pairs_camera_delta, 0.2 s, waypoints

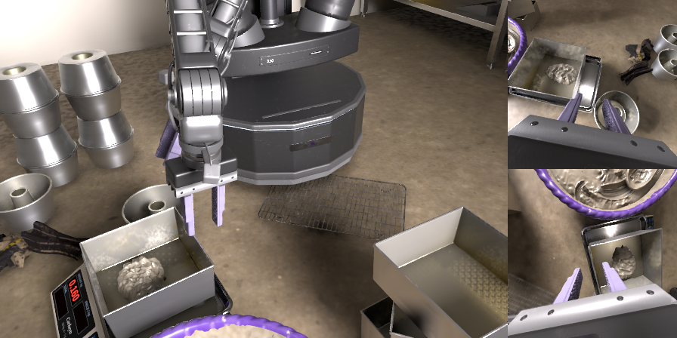R -93 98 752, -5 80 60, -87 26 -43, 44. L -200 -26 924, -41 89 20, -49 -40 77, 44. Camera 784, -6 -82 -56

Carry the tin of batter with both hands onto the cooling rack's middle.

R: position x=+1 y=+18 z=+13 | L: position x=+1 y=+18 z=+13 rotation rx=+0.0 ry=+0.0 rz=+0.1
